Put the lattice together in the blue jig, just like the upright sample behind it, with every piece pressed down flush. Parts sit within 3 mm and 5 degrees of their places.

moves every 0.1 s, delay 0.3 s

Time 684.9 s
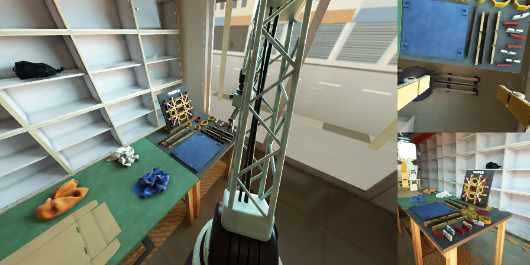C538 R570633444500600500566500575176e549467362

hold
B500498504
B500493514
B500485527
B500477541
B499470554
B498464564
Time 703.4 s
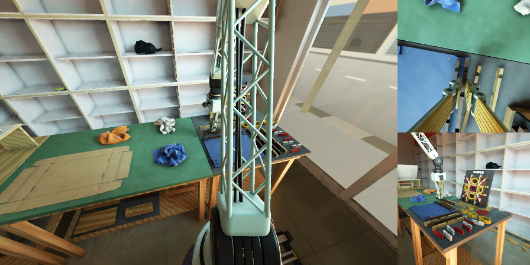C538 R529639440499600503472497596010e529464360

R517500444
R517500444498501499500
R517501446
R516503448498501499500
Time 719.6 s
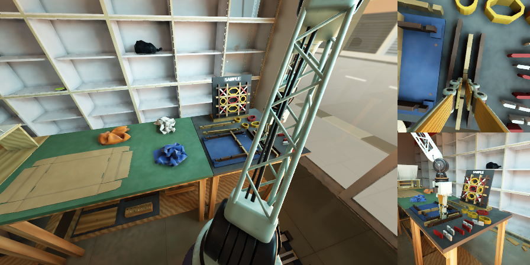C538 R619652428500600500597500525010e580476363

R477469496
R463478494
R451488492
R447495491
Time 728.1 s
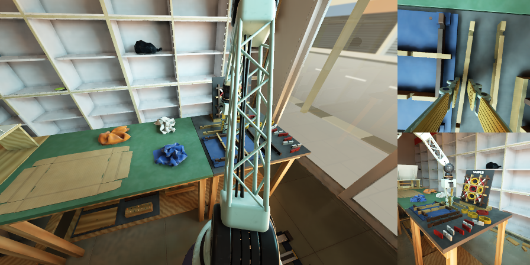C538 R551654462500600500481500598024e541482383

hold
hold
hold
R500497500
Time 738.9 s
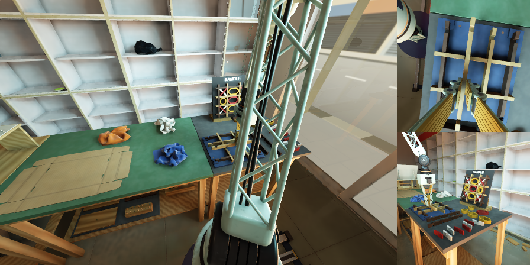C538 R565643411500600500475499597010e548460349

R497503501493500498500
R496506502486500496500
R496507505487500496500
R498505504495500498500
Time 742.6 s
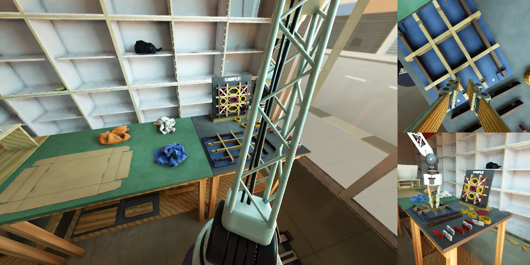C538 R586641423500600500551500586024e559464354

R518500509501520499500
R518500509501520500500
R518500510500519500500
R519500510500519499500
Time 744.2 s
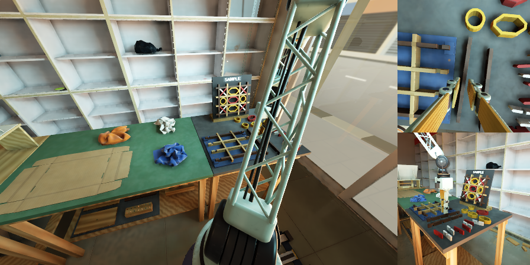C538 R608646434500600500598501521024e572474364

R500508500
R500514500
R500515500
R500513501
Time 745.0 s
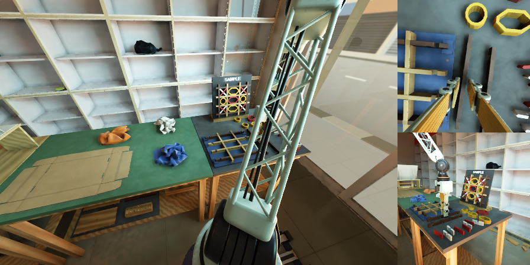C538 R608653434500600500598500520024e574477367

R500500500500500500476
hold
hold
hold
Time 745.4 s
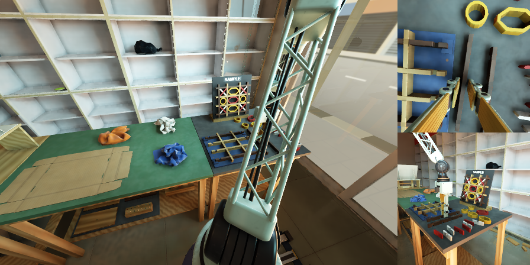C538 R608654434500600500598500520024e574477367

hold
hold
R500496500
R500490500
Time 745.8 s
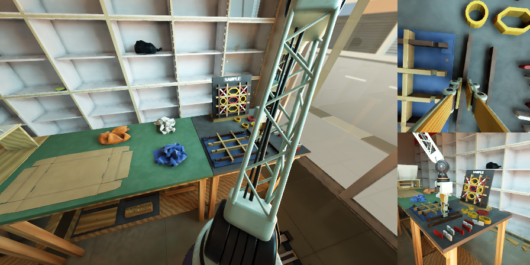C538 R608654434500600500598500520010e574477367

R499479500
R497467499
R486465495500499500500
R469474488499497500500
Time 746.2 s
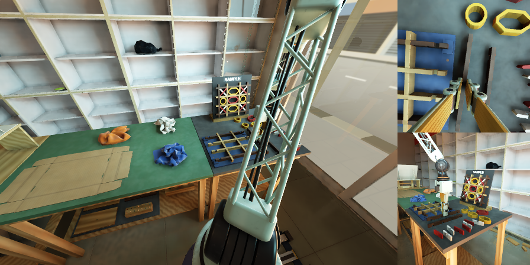C538 R607650434500600501598500520010e573475365

R459490485499497500500
R460501485499497500500
R471509488
R485513494499498502500
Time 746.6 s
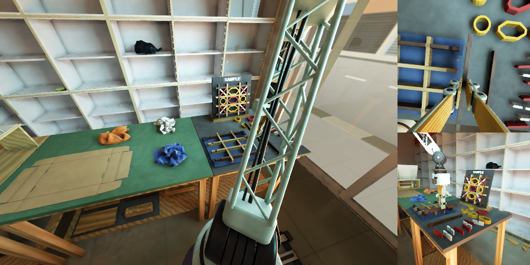C538 R597639430501600501597498523010e564467357

R495511498
hold
hold
hold
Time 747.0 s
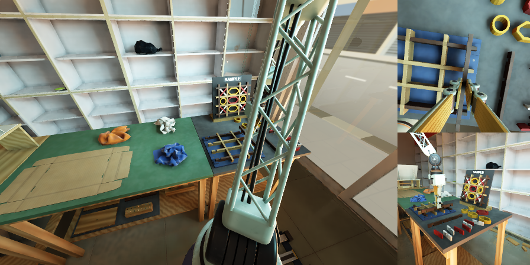C538 R589643427501600501597499526010e561467358

hold
R500504500501501493500
R499507502503501487500
R495506502503500487500
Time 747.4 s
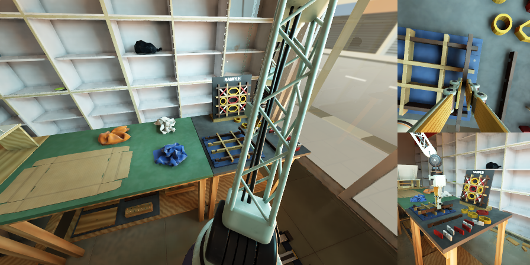C538 R589643427500600500597500526010e561467358

R494503500
R498506501499500504500
R504508501496500513500
R505508500497500514500
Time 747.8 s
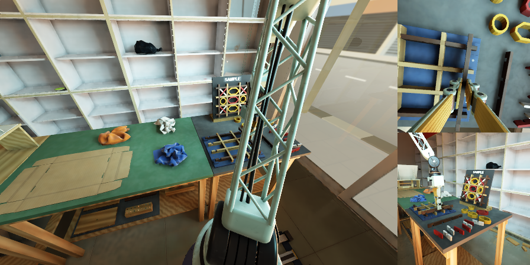C538 R588646427514599504596486525010e555466359

R503506498
R502503495
R501504496
R501505498
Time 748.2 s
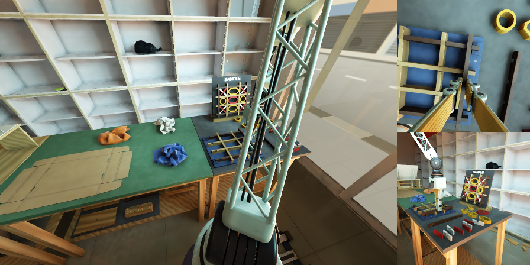C538 R589648427500600500597501525010e562469362

R500509501
R500510501
hold
hold
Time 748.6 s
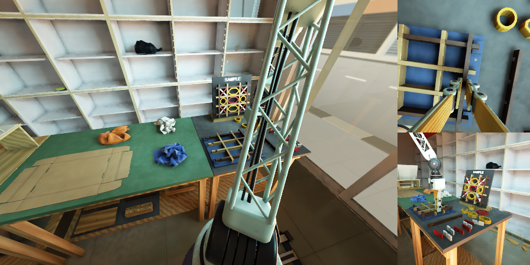C538 R589650427501600501597499525010e563470362

R500504500500500501510
hold
hold
hold
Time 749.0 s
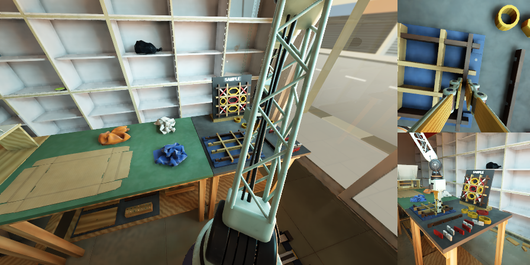C538 R589651427500600500597500525010e563471363

R500498500
R500492501
R501486501
R504475501
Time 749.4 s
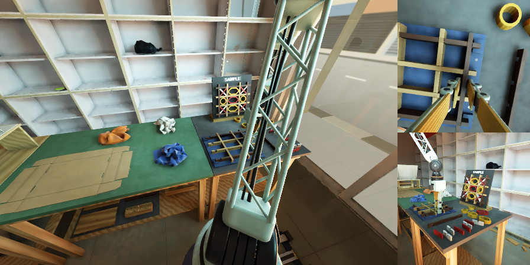C538 R589652427500600500597500525021e564471363

R511469501500500500503
R526472502
R541483504
R551493506
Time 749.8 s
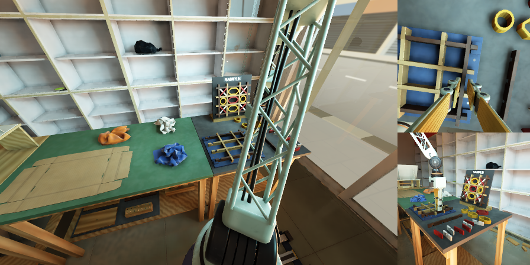C538 R592641427500600500597500525024e562467358

R554498506
R554504506500500499500
R550508506
R538515504
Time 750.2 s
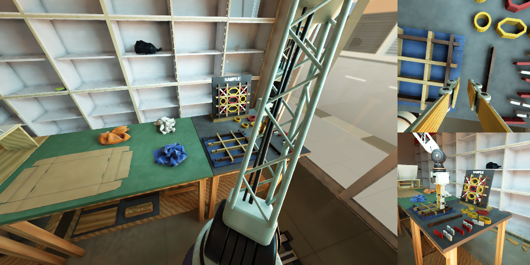C538 R610638429499600500597501525024e572469356

R526521503
R513520501
R505513501
R500506500
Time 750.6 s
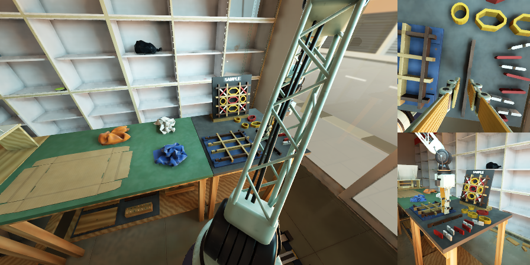C538 R626643431498600500597502525024e582476360

hold
hold
R500501500
R499505502
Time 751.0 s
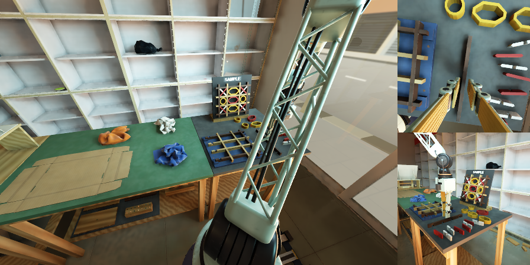C538 R627646431500600500597500525024e583477362

R499509503
R499513503
R500515501
R500513500
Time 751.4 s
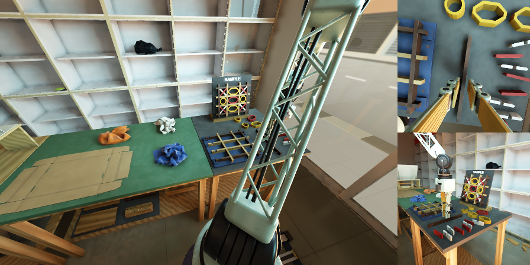C538 R627648432500600500597500525024e584478363

R500509500
R500504500
hold
hold
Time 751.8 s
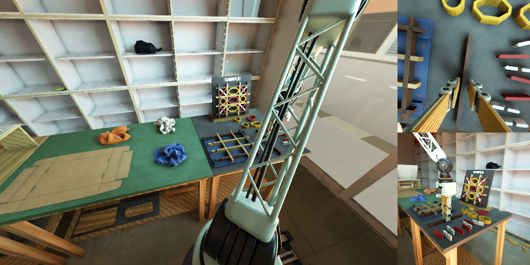C538 R627654432500600500597500525024e585481366

R500500500500500500476
hold
hold
hold
hold
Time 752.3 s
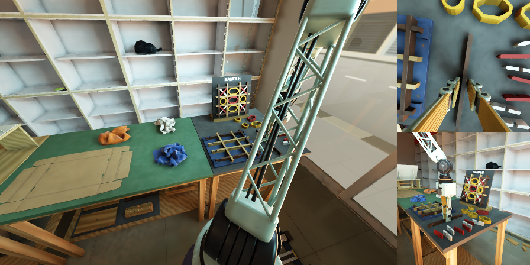C538 R627654432500600500597500525023e585481366

hold
R499498500
R500493500
R499486500
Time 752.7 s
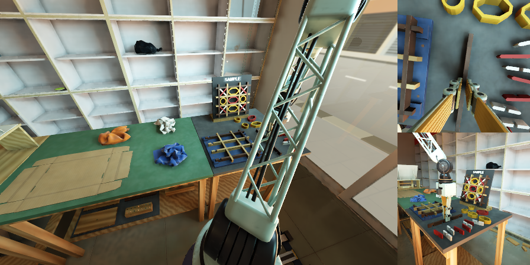C538 R627654432500600500597500525010e585481366

R497475499
R490468498
R476469495
R462478492
